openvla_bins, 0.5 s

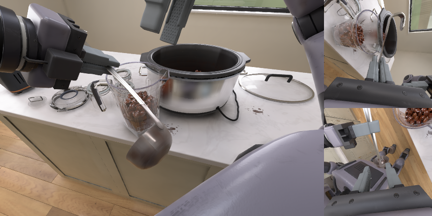R 0 -114 208, -36 89 28, 51 -6 86, 40. L -105 -85 286, 51 -7 86, 53 -75 -38, 7. Camera 439, 0 -75 -67

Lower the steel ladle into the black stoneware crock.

127 144 131 127 128 126 108 128 128 128 100 131 82 1
